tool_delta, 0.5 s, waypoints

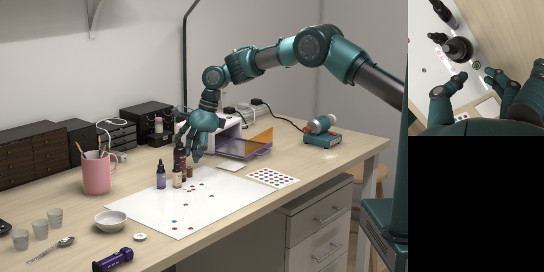R -34 627 1724, -28 95 -13, -32 3 95, 32, tips 0 -26 144, 35 102 129, 12 24 146, -12 24 146, -35 102 129. Camera 702, 0 31 95, 100 1 0

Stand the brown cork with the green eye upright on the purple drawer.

R499502549500500500501t500499500i500501499m500500500r500500500l500501499
